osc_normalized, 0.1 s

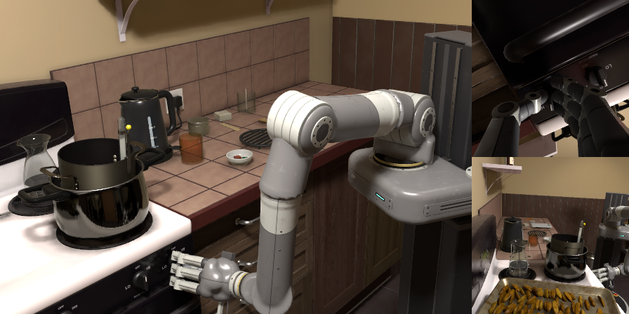R 597 -88 826, 55 -82 -15, 76 43 48, 7, tips 0 -17 176, 30 8 175, 0 13 177, -30 19 179. Base. Camera 776 1063 1575, -25 -89 -37, -96 29 -5

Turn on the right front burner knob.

[-0.002, 0.004, 0.002, 0.048, -0.089, -0.010, 1.00, 0.000, 0.000, 0.000, 0.000, 0.000, 0.000, 0.000, 0.000, 0.000, 0.000, 0.000, 0.000, 0.000, 0.000, 0.000]
